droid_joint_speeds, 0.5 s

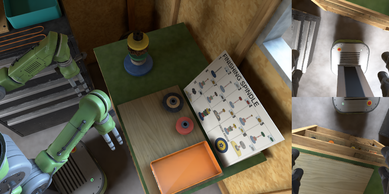R joints -8 -57 95 80 106 164 24, 350 -157 158, 1 0 -100, 0 100 0, 126, tips 18 -74 147, 18 74 147, -18 74 147, -18 -74 147. L joints -15 -51 95 74 106 164 -149, 365 121 158, 0 0 -100, 0 -100 0, 126, tips 18 74 147, 18 -74 147, -18 -74 147, -18 74 147. Torso joints 741. Base. Camera 284 -482 1073, 28 34 -90, 80 -60 2

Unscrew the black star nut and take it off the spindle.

[0.00, -0.02, 0.00, 0.03, 0.00, 0.00, 0.00, 0.00, 0.000, 0.000, 0.000, 0.000, 0.000, 0.000, 0.000, 0.000, 0.000, 0.000, 0.000, 0.000, 0.00, -0.02, 0.00, 0.03, 0.00, 0.00, 0.00, 0.00, 0.000, 0.000, 0.000, 0.000, 0.000, 0.000, 0.000, 0.000, 0.000, 0.000, 0.000, 0.000, 0.000, 0.002, 0.000, 0.000]
